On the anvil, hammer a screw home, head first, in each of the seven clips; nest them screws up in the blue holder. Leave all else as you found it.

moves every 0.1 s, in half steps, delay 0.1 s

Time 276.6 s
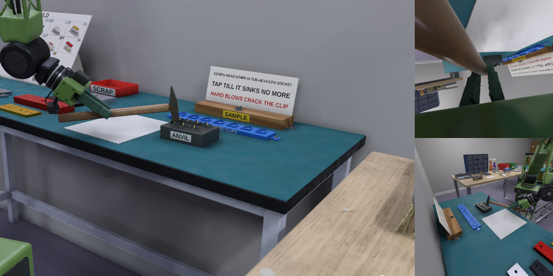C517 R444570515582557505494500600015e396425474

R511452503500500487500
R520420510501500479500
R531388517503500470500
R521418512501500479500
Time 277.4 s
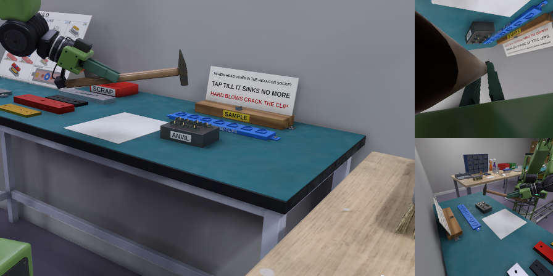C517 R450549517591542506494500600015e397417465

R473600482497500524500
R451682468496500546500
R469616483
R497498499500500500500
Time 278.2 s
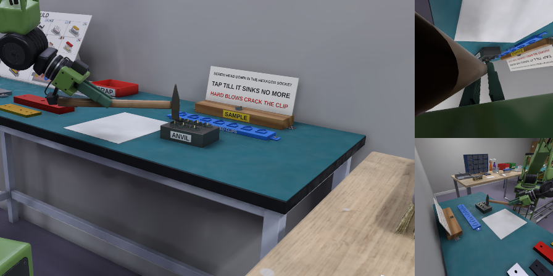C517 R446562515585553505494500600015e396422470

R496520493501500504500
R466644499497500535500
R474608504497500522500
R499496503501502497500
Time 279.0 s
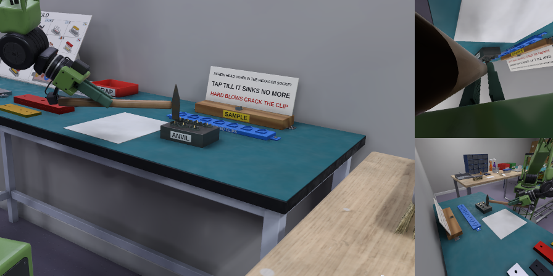C517 R446562515584553505494500600015e396422470

R520422515501500477500
R508474506
R501498502
hold
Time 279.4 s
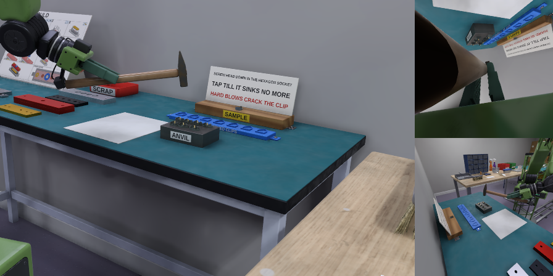C517 R449549518590543505494500600015e396417465

R499500504501498497500
R504512526501488497500
R511522551500476500500
R513534578498464501500
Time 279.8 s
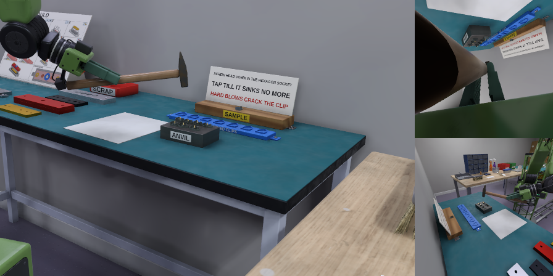C517 R450551521590543511488500599015e397418466

R515544590500454500500
R514546594501452502500
R514544592501454502500
R513546590500456500500
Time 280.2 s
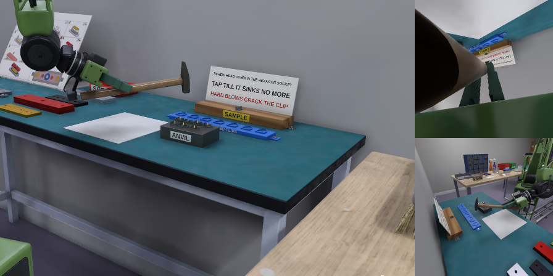C517 R453560541580545540455500589015e402423472

R512546587498456501500
R510542583499458503500
R507542578501460502500
R505544566500464500500
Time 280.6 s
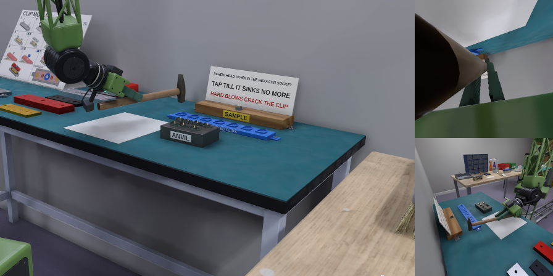C517 R455570560561548563428501570015e412430479

R504538549500472500500
R502532527502484499500
R501528508503494501515
R498518501
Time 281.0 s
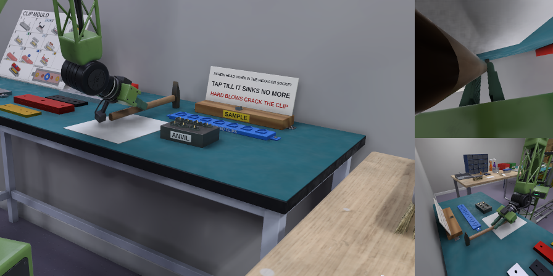C517 R456578568549548572417500556015e420437485

hold
hold
hold
hold
R500482500
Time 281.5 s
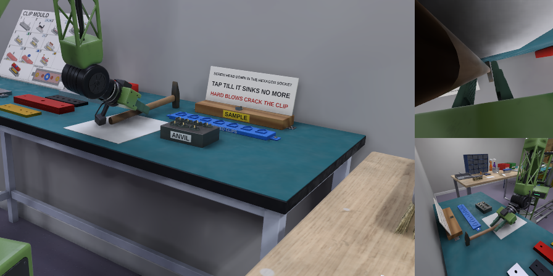C517 R456579568549549573417500556030e421439486

R502464499501502502500
R502458499502510506500
R503466501504520511500
R506472506506534519500
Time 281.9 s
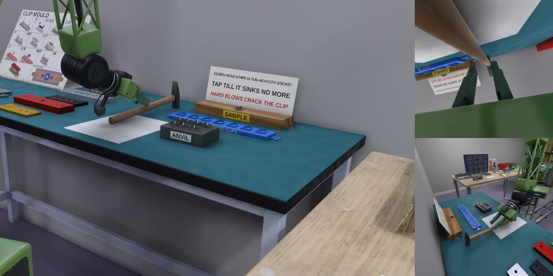C517 R456573568551549571420497560030e420434482

R512476511511544526500
R511482515515550527500
R513484519519552525500
R510490524520552523500
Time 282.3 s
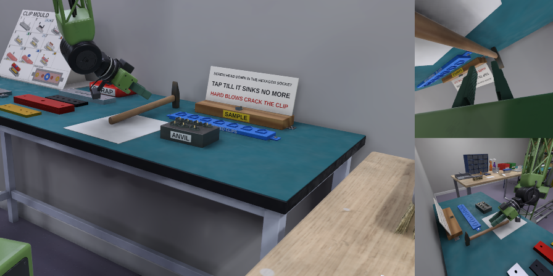C517 R458568571563554556447477581030e415432480

R513492525522552522500
R513494525525552519500
R514496525527552517500
R513498525528552514500
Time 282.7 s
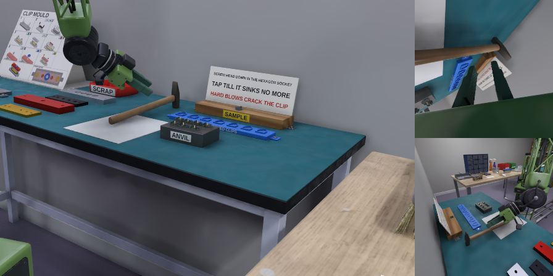C517 R461566577573556539486456589030e412435484

R513498525529552511500
R511500526532552508500
R511500526533552504500
R513502525532552502500
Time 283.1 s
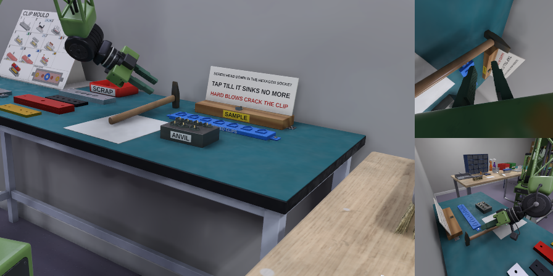C517 R464566582580556522524437573030e411443490

R513504525531552498500
R512504523532552494500
R510508524531552492500
R512506523530552488500
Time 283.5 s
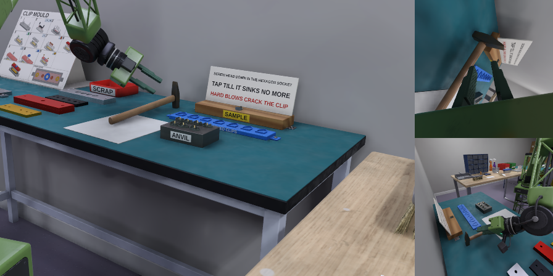C517 R466567588586551501546422542030e410455499

R509508522529552486500
R508512518528552482500
R508514516527552479500
R507520515524550477500
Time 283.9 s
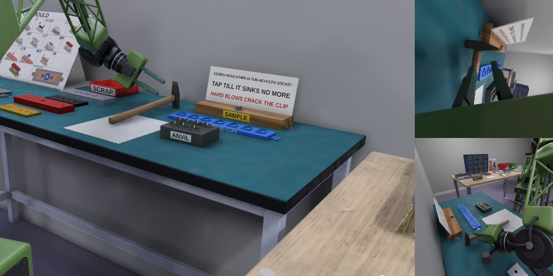C517 R468568592587544477546411504030e410474509

R506520511520548477500
R503520503516542478500
R501520497511534482500
R511514490504518488500
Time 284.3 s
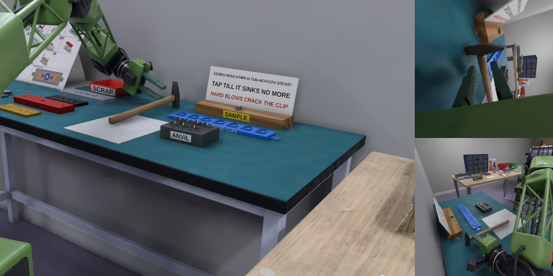C517 R468573594581536453529407477030e413497519

R523512486
R517504488
R506502498500500500500
hold
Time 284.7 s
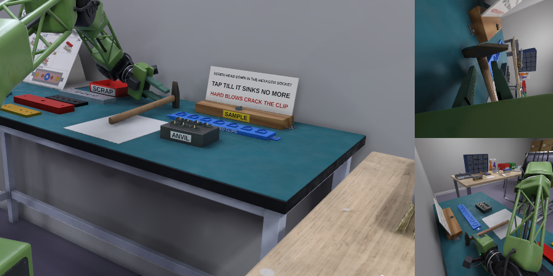C517 R471575592580534450524406475030e415502520

hold
R504500499500506500500
R507504496500510500500
R513506494500508500500
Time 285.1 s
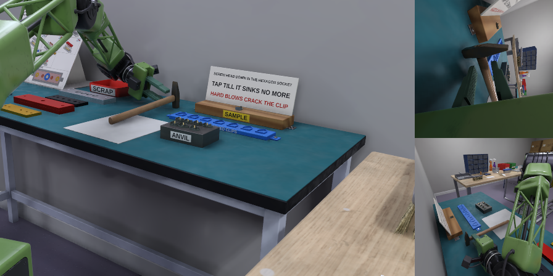C517 R472575592578534447523406474030e416503521

R512504492
R512506492
R512506492
hold
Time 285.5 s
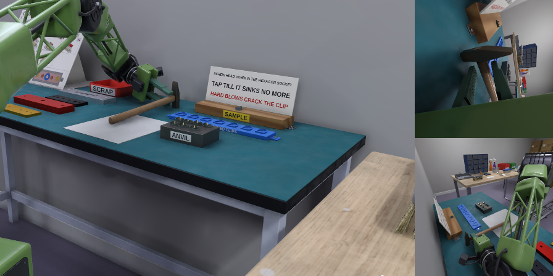C517 R475576590577534446522406474030e418505521

R501502497
R498502501500500500470
hold
R500500500
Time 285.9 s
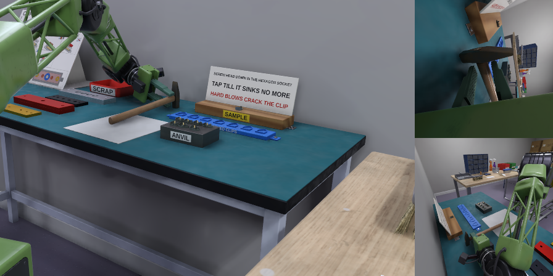C517 R475577589577534446522406474028e419504521

hold
hold
hold
hold
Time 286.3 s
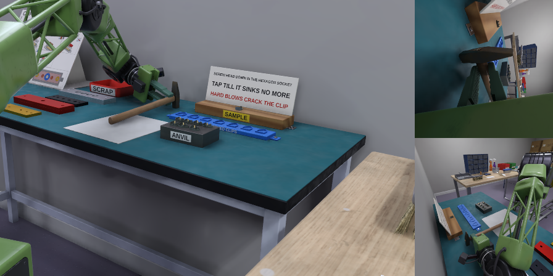C517 R475577589577534446523406474019e419504521

hold
R500478500
R500450500
R500426500
R500416500
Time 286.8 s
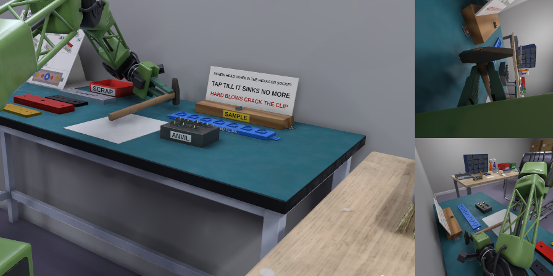C517 R475572589577534446523406474019e419501520

R500414500
R500412500
R500416500
R500418500
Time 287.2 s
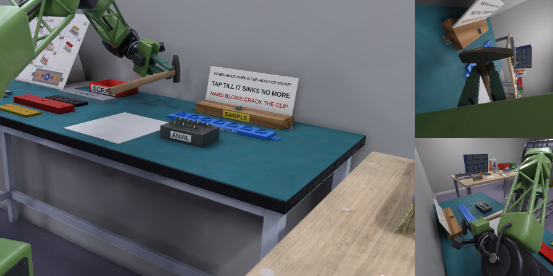C517 R475554589577534446523406473019e418491516

R500434500
R500452500
R500474500
hold
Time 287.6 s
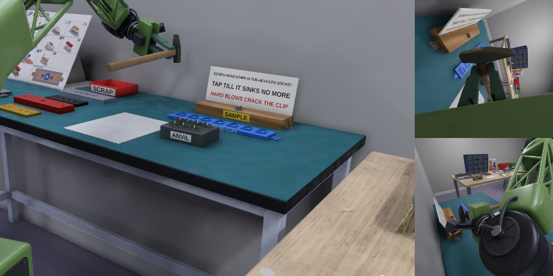C517 R475539589577534446523406473019e418484514

R500500500
hold
B500500499
B500500490
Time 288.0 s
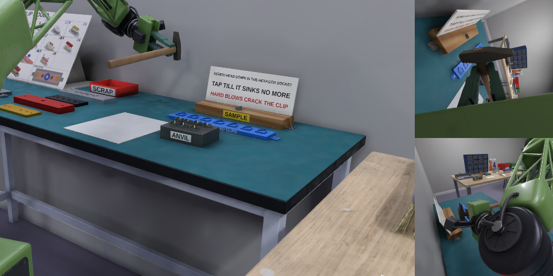C517 R475538589577534446522406473019e418483513

B500500473
B500500456
B500500444
B500501441
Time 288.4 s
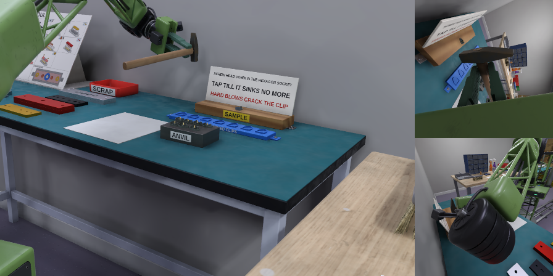C517 R494538583573534440520406472019e431483512

B500501445
R496498502 B500499457
B500499474
hold
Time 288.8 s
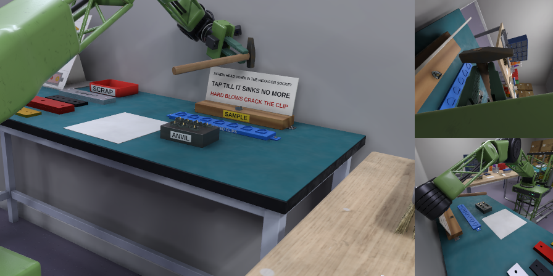C517 R532538565562534429516406469019e459483505

hold
hold
hold
hold
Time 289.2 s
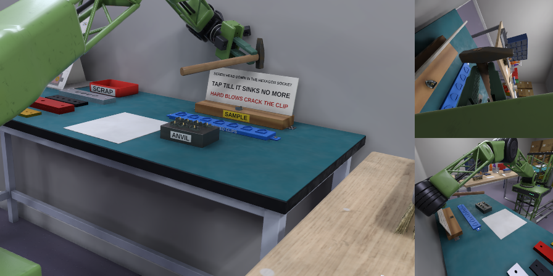C517 R535538563561534428515406469019e461483504

hold
R513514482511498510500
R525532465522496519500
R539542449534494528500
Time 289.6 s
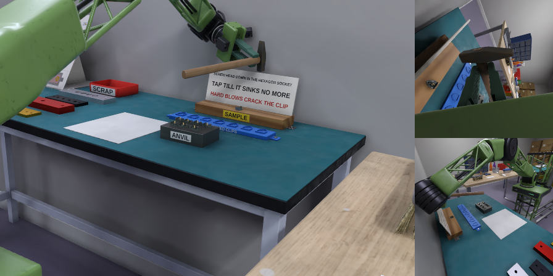C517 R537541561560540431520409464019e462481503

R543556444539492535500
R543554437542490540500
R542556440543490541500
R542556440543492541500
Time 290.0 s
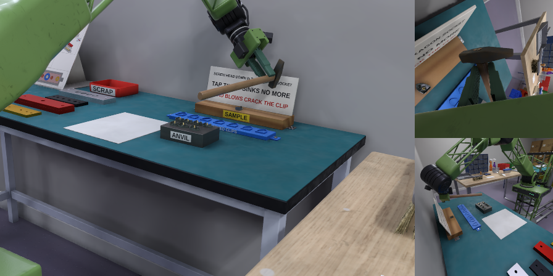C517 R546553548549572451544431443019e470460488

R542558440543492541500
R541554438541490542500
R539550439540490543500
R536548446536492541500
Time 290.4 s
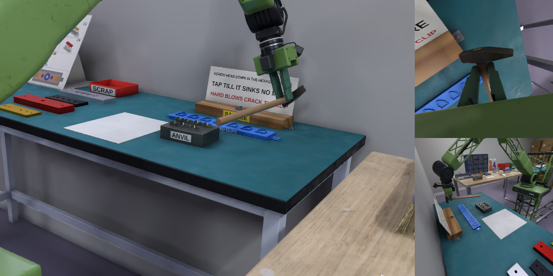C517 R555566535525595480564468431019e483445469

R532544451532492539500
R529544456531492537500
R527542457527492535500
R524540463525494532500
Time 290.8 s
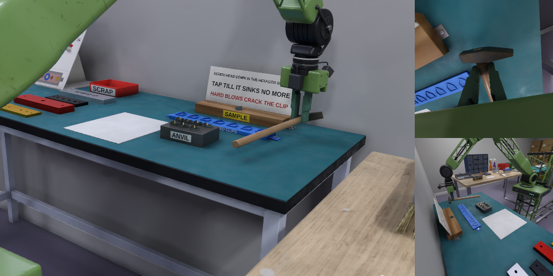C517 R562575524498600504572505431019e499442455

R518540472522494526500
R509534485514496517500
R502528496505498508510
R500518500501498502506
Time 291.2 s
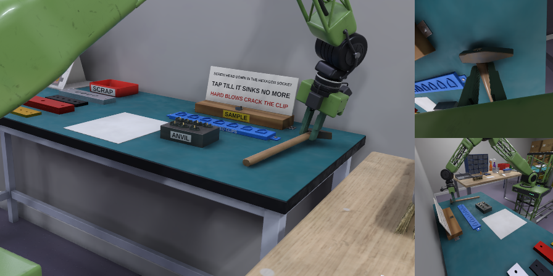C517 R565584519481597517572525435019e511447448

hold
R498498501
hold
hold
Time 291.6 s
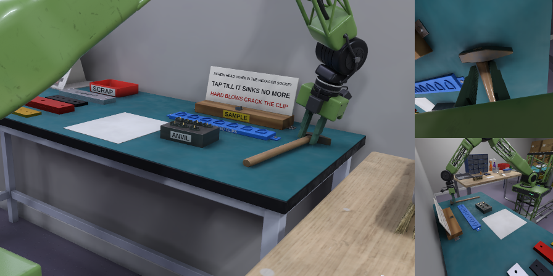C517 R565585519481597517572525436025e512449448

hold
R503484498
R503468493500504500503
R482464495496516498503
R457472499495530496500
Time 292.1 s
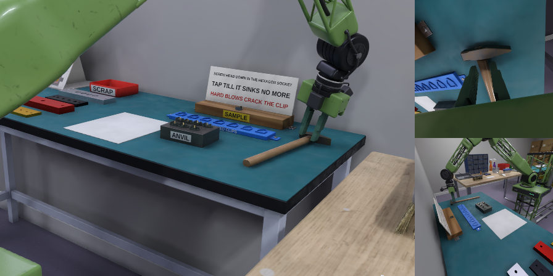C517 R565581519481597517572525435026e511447447

R432478501494542494500
R420480497491550494500
R412484497491550497500
R417486496491548497500
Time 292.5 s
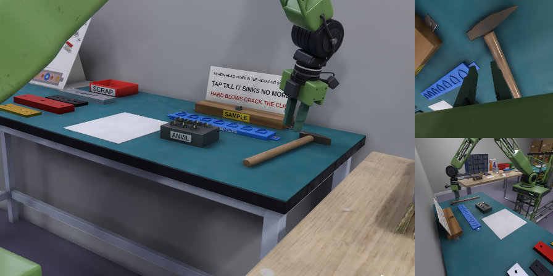C517 R552576518490598517550519416028e499436447

R421490496491548497500
R420492497492546498500
R423494495492544498500
R423494495490544499500
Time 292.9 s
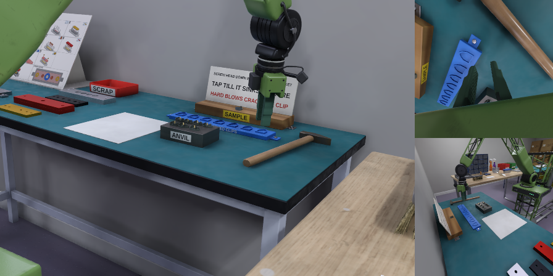C517 R534574517498599512517513402028e486427448

R419496495491546501500
R419496495491546501500
R417498496489548502500
R420504497491546504500
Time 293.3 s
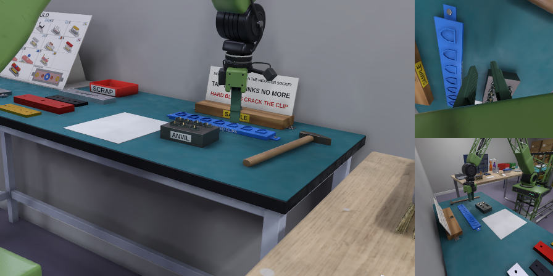C517 R516573516501600506483506402028e474422450

R436510496493538504500
R455512496495528503500
R478510500
R493502500500504500500
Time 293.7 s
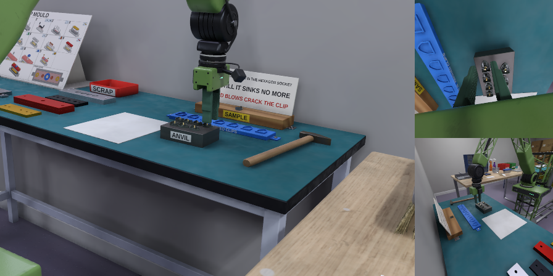C517 R502575515500600500455500411028e467421453

hold
hold
R501510502
R501518502500500500489
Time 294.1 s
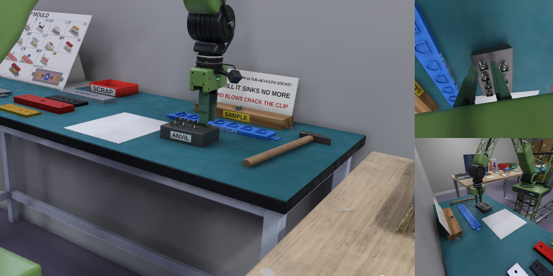C517 R501575516500600500454500411028e466421453

R501514502
R500506500
hold
hold
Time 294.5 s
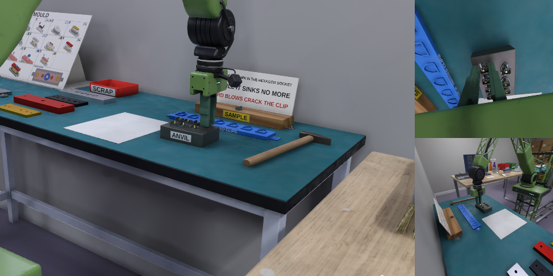C517 R501577516500600500454500411019e467422455

R504488500500496500500
R509476503500488500500
R519480507500478500500
R526494512498470501500
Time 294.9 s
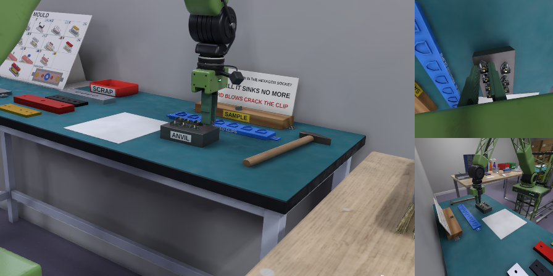C517 R502575516500600500457500410019e467421453

R531500511498466501500
R531502511500466500500
R533504510502466499500
R531504511500466500500
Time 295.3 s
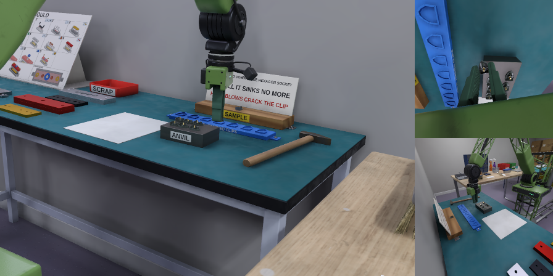C517 R509574518500600500481500402019e470423454

R531502511500464500500
R531504511500464500500
R531506511500466500500
R531506511500466500500
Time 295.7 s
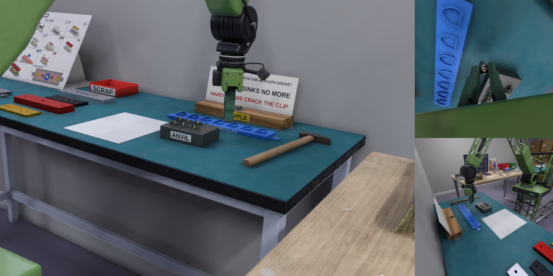C517 R516575521500600500508500400019e474426455

R531506511502466499500
R530504509502466499500
R528506510500466500500
R529506512500466500500
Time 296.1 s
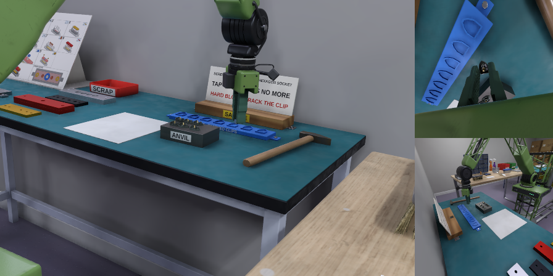C517 R522576523500600500533500406019e478429456

R531508511500466500500
R531506511500466500500
R531508511500466500500
R531508511500466500500
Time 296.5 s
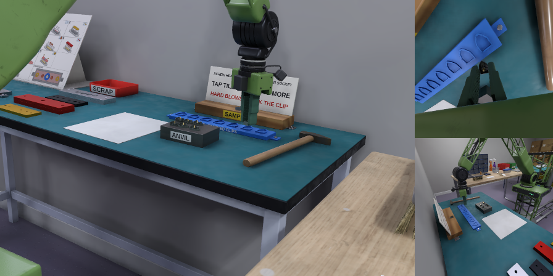C517 R529578526500600500557500418019e482433458

R528510510500466500500
R528510510502466499500
R524512508502470499500
R518512505500476500500
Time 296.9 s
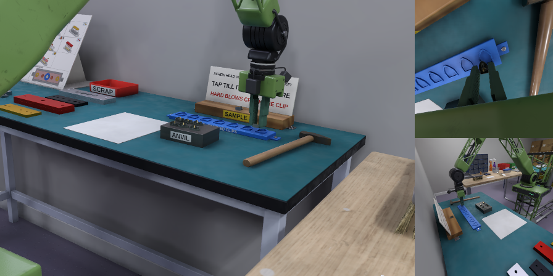C517 R535579528500600500576500435019e486437459

R509508503
R503502501500496500500
hold
hold
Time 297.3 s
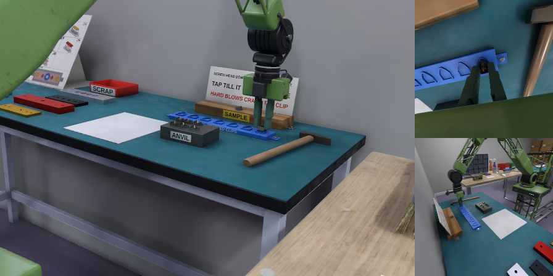C517 R538581529500600500583500444019e488439460

R500504500502502499500
R500508500502504499500
R500508500
R500506500500500500506
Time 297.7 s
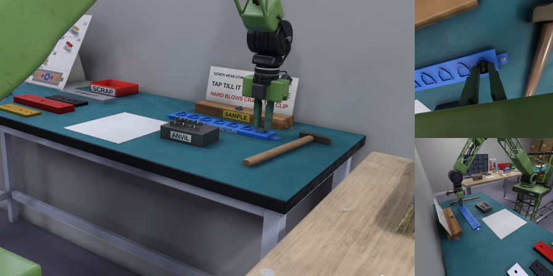C517 R538582529500600501582500443019e488439460

R500502500
hold
hold
hold
hold
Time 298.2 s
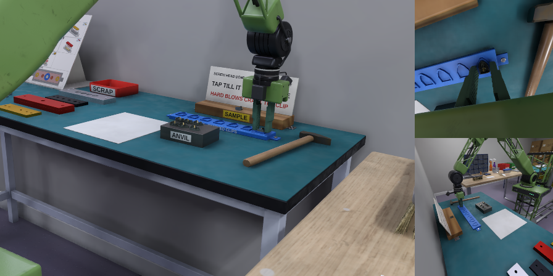C517 R538583529500600501582500443025e488440461

R497484499500506500500
R490470495500514500503
R470466486500530500503
R453476478500548500500
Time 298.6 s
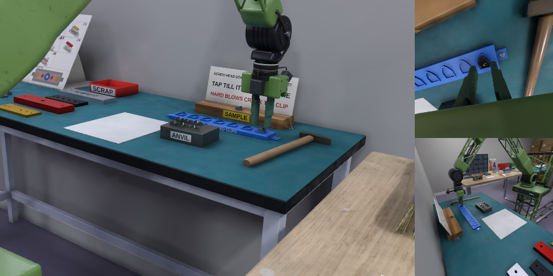C517 R536579528500600501578500437028e487437459

R441480474500558500500
R437482472500560500500
R434486471498560501500
R435488468498562501500
